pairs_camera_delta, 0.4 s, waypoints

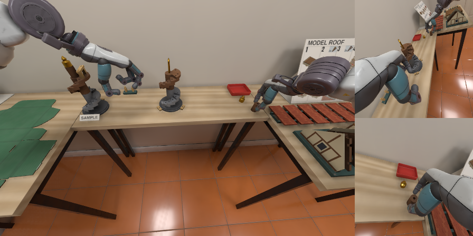R 392 -70 597, -15 62 77, 29 -72 63, 23, tips 22 28 153, 23 88 155, 8 54 93. L -188 -99 459, 10 76 64, -79 45 -42, 26, tips 24 -26 133, 25 -91 136, 9 -54 93. Base. Camera 433, 0 -68 -73

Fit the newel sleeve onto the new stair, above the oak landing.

R: position x=+0 y=+0 z=+0 grip=-12 thumb thumb_x=+0 thumb_y=+6 thumb_z=+0 index index_x=+1 index_y=-7 index_z=+0 middle middle_x=+0 middle_y=+0 middle_z=+0 | L: position x=+0 y=+0 z=+0 grip=-1 thumb thumb_x=+0 thumb_y=+1 thumb_z=+0 index index_x=+0 index_y=+0 index_z=+0 middle middle_x=+0 middle_y=+0 middle_z=-1
